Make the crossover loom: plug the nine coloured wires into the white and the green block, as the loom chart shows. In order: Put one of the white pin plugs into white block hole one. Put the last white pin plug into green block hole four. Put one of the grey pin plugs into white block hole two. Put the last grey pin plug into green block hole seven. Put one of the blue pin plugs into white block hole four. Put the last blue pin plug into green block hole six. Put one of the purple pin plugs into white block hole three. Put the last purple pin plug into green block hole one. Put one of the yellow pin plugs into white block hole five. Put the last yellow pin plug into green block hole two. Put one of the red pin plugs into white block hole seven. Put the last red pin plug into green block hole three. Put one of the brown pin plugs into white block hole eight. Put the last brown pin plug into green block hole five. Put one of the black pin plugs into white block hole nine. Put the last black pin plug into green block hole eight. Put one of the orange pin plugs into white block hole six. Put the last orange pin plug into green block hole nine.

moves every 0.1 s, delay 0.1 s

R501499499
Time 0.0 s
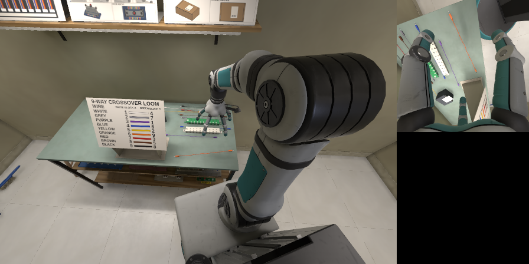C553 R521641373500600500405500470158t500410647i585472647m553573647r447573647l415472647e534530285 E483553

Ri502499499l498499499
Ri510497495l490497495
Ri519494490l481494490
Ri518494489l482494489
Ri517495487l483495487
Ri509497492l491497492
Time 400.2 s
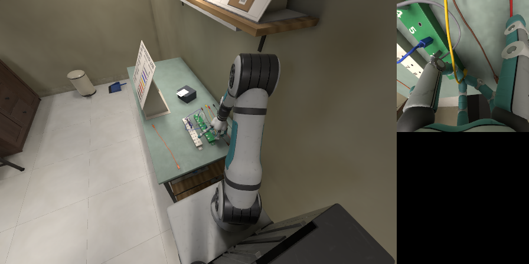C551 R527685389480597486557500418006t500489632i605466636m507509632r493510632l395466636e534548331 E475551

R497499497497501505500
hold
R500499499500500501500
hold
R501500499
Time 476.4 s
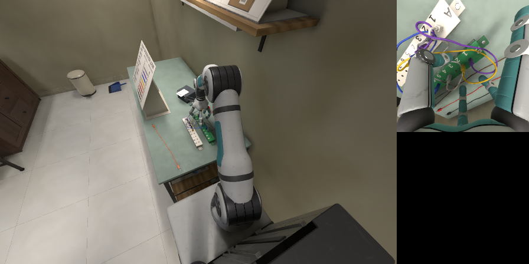C551 R504677429500600500595500531073t500455646i613463629m526536647r474536647l387463629e519561344 E475551

R501496499
R500495499502500501500
R500493499505500502500
R501489498510500503500
R502485497515500505500
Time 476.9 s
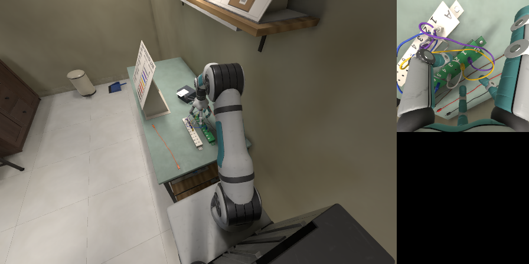C551 R504674429497600508595500531073t500455646i613463629m526536647r474536647l387463629e520556339 E475551

R502483497518500506500
R501484497518500506500
R500484498516500505500
R501482499513500504500
R501477499508500503500
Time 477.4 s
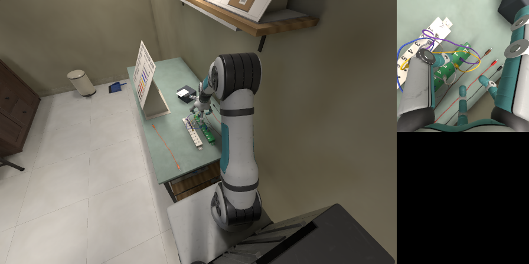C551 R504665429488592538595500531073t500455646i613463629m526536647r473536647l387463629e523545326 E475551

R501473499
R501472499
R501473499
R500476499
R500481499
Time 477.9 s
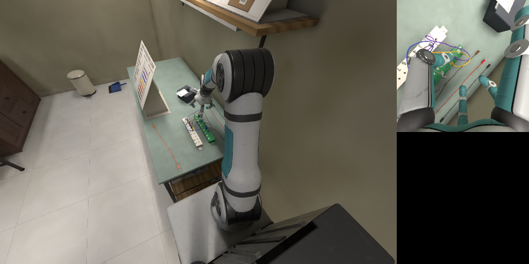C551 R504651429487590541595500531073t500455646i613463629m526536647r473536647l387463629e524540318 E475551

R501489500
hold
hold
hold
hold
R510501490498499499500t500505496m498497496r502497496
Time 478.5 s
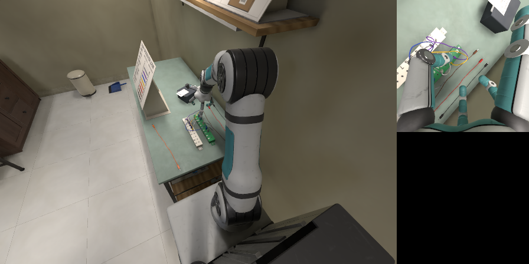C551 R504648429487591540595500531073t500455646i613463629m526536647r473536647l387463629e524539317 E475551

R520503481496499499500t500508492m496494492r504494492
R530505472494499498500t500510489m494492489r506492489
R538507465492498497500t500510491m494492490r506492490
R542508461491498497500t500510495m494492494r506492494
R544508460491498497500t500507498m494492497r506492497
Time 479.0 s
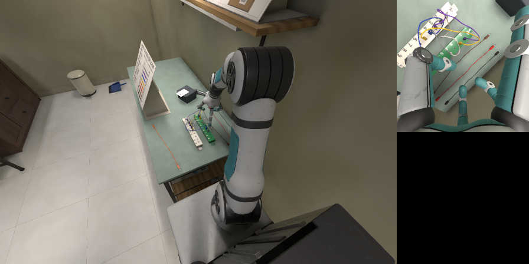C551 R521652413489595529594500534045t500470634i613463629m518525634r482525634l387463629e529536310 E475551

R544508460490498496500
R544508460490498496500t500502499m497495499r504495499
R544508460490498496500t500503500m498497500
R543509459490498496500t500503500
R542511460491498496500t500504500m499499500r501499500
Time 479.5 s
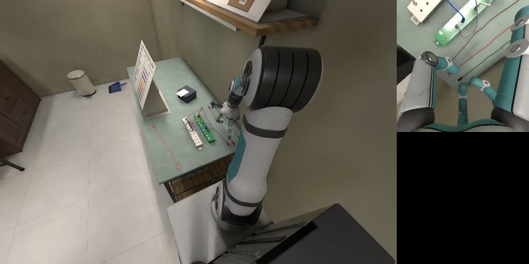C551 R545657391495599511593501537029t500476633i613463629m513518633r487518632l387463629e534534303 E475551

R540515463491498496500t500503499i499500501m499499499r501499500l501500501
R532522471493498496500t500501500i501500500m500499500l500501500
R522530480495499497500l500501500
R512537489l499500500
R504538496
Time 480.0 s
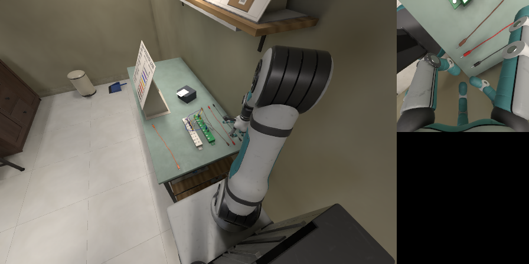C551 R560671377499600501592500540026t500478633i612464630m513517633r488517632l387464629e539536309 E475551

R501531499
R500522499
R500511499
hold
hold
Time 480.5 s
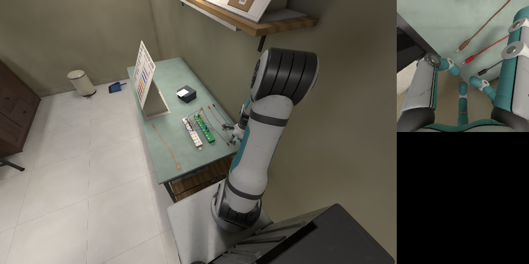C551 R560682377500600501592500540026t500478633i612464630m513517633r488517632l388464630e542539316 E475551

R491505501500501500500t500502500m498499500r501499500
R481512504500503500500t500501499i500500499m499499499r500499500
R476515505500504500500t500503498i498501502m498498498r501498499l501500501
R477515505500503500500t500501500i501500499m500499500r499500500l499499499
R484514503500502500500t500502499i501499499m499499499r501499499l500500499
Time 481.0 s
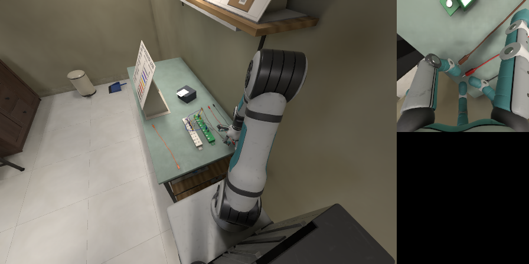C551 R551688379500600500594500535022t500481632i610465632m511515632r488516632l389464631e539542321 E475551

R493513501i499500501m499499499r501499499l503501502
R497511499t500500501i503499497m500500501r500500501l498500498
R496509497t500500501i502499498m500500501r500500501l498499499
R493505496t500501500i499500500m499499500r501499500l503501503
R491500495t500500501i503499497m500500501r500499500l499500499
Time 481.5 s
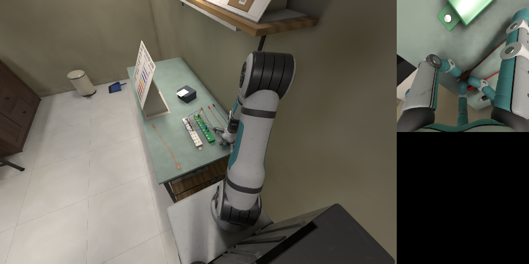C551 R547694378500600500594500535021t500482632i610464632m511515632r489515632l389464631e538545326 E475551

R492494495
R496489496t500497501i504499496m502502501r499502501l497499497
R506484498500499501500i504499496
R515482498499498502500r499502500
R525483498499497503500i503499498
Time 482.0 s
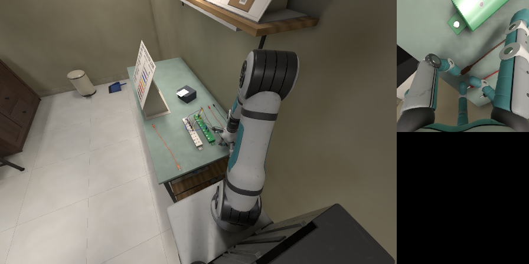C551 R548687377499600500593501536025t500479633i610464632m512516633r488516633l387464629e538541320 E475551

R530487498498497504500
R526490498498497504500
R518493498499497502500
R510496499i501500499
hold
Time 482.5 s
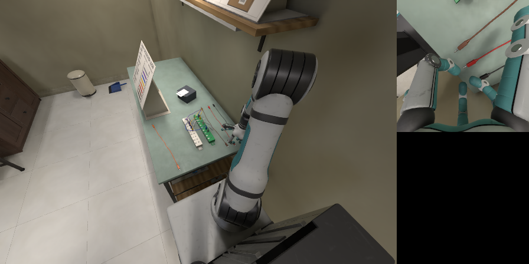C551 R560683376494600498591507541026t500479633i612463629m513517633r488517632l387464629e543541318 E475551

hold
hold
hold
R497508507501501498500t500502499m499499499r501499500
R494517515502503496500i499500501m498498498r501499499l501500501
R494522515502502496500t500501500i500499500m499499500r501499500l500499500
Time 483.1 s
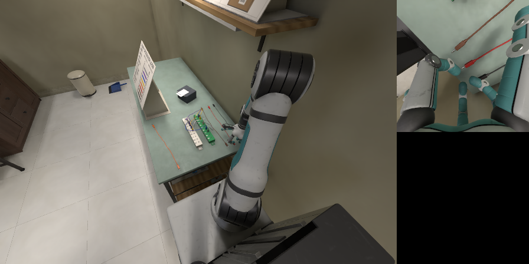C551 R558687380497600499592503539023t500480632i613464629m512516632r488516632l387463629e543543322 E475551

R496522510501501497500i501500500l499500500
R498517504501501498500
R500511500
R500505498
R500502498
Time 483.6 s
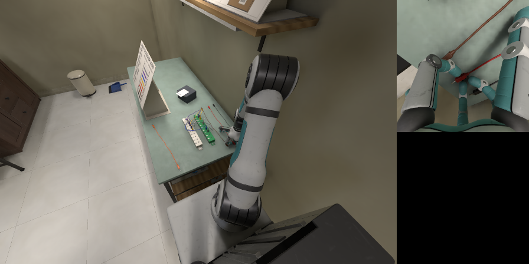C551 R557695383500600500593500538022t500482632i612464630m512516633r489516632l388464630e543547328 E475551

hold
Rt500501500m499499500r501499500
Rt500505500m497496500r503496500
hold
Rt500504500m497496500r502496500
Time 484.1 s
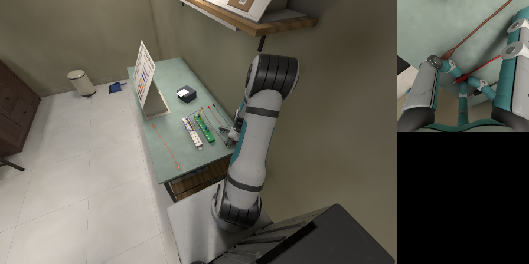C551 R557695383500600500593500538015t500485632i612464630m509512632r491513632l388464630e543547328 E475551

Rt500504500m497496500r502496500
Rt500504500r502496500
Rt500500501m497496500r503497500
Rt500501499i501499499m499499499r501500499l499499499
R500501499t500502498i498500502m499499498r501499498l502500502
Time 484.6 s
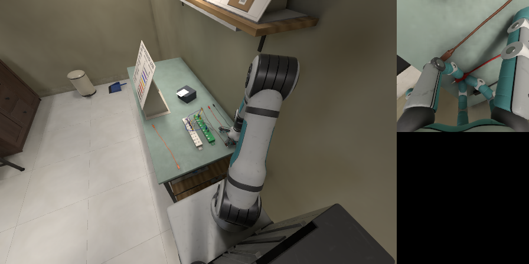C551 R557695383500600500593500538008t500487633i612464630m507509633r493510633l388464630e543547328 E475551

Ri496501504l504501504
Rt500503499i495502505m498498499r501498499l505502505
Rt500503499i495502504l505502504
hold
R500498499i496501503m498497498l503501502
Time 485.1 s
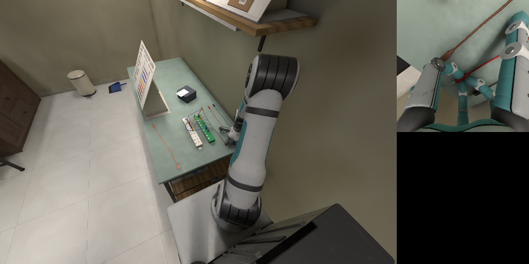C551 R557695383500600500593500538008t500488632i607465634m507510632r492510632l395466636e543547328 E475551

R499490500500503500500t500503498i494502505r502497498l505502504
R498480503500507500500i494502505l506502504
R493475508500519500500
R488475514500531500500i499500501l503501502
R484478517499539500500l504501502
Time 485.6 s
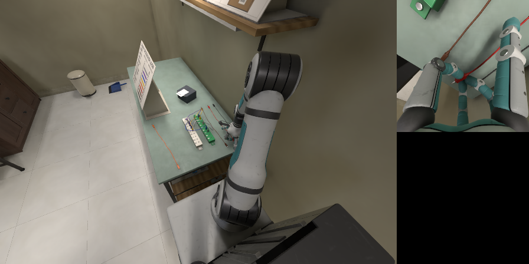C551 R554685387500600501600500510008t500488632i602467639m507510633r493510632l401468640e540543324 E475551

R483482518500542500500
R482487517500543500500
R480491516500543501500l502501501
R479495513502540499500
R479498508504535497500
